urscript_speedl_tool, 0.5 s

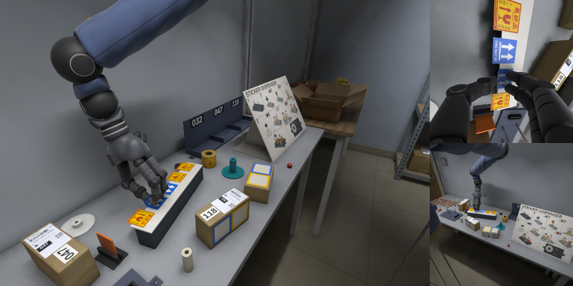R -182 377 444, 33 94 -12, 88 -35 -31, 14, tips 0 -19 177, 15 18 178, -15 18 178. Base. Camera 458, -1 45 89, 100 3 0

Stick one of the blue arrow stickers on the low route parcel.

speedl(in_tool([0.002, -0.007, -0.001, 0.00, 0.00, 0.00]), a=5)
rq_move(255)
set_thumb([0.000, 0.016, 0.000])
set_index([0.000, -0.014, 0.000])
set_middle([0.000, -0.014, 0.000])
set_base([0.000, 0.000, 0.000])
